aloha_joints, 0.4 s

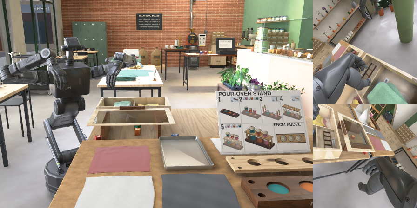R joints 120 53 -79 102 -95 84 -142, 532 -221 1055, 0 0 -100, 98 21 0, 36, tips 15 21 124, 21 72 125, 4 72 125, -13 73 122, -28 75 109. L joints 126 41 -97 89 117 -61 -12, 548 110 1024, 2 -3 -100, -51 86 -4, 34, tips 15 -22 125, 21 -71 125, 4 -71 125, -12 -71 121, -28 -74 109. Torso joints 176. Base. Camera 2216 -751 1391, -77 58 -26, 60 80 0
[2.192, 0.711, -1.697, 1.562, 2.036, -1.072, -0.207, 0.35, 0.015, -0.022, 0.125, 0.021, -0.071, 0.125, 0.004, -0.071, 0.125, -0.012, -0.071, 0.121, -0.028, -0.074, 0.109, 2.098, 0.929, -1.383, 1.784, -1.653, 1.470, -2.474, 0.38, 0.015, 0.021, 0.124, 0.021, 0.072, 0.125, 0.004, 0.072, 0.125, -0.013, 0.073, 0.122, -0.028, 0.075, 0.109, 0.176, 0.000, 0.000, 0.000]

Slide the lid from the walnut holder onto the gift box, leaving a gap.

[2.190, 0.708, -1.698, 1.556, 2.037, -1.072, -0.209, 0.36, 0.015, -0.022, 0.125, 0.021, -0.071, 0.125, 0.004, -0.072, 0.125, -0.012, -0.072, 0.121, -0.028, -0.074, 0.109, 2.096, 0.927, -1.384, 1.779, -1.653, 1.468, -2.477, 0.38, 0.015, 0.021, 0.124, 0.021, 0.073, 0.125, 0.004, 0.073, 0.125, -0.013, 0.073, 0.122, -0.027, 0.075, 0.109, 0.176, 0.041, -0.055, 0.123]
